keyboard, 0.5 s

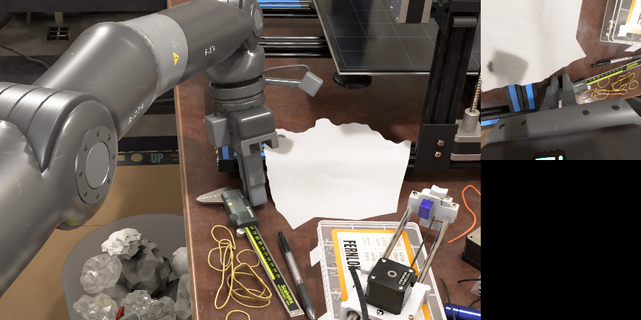R 42 619 824, 19 95 -23, 31 -29 -91, 10. Camera 636, 2 57 82, 100 -4 0

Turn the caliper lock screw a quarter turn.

> s3 i14 j5
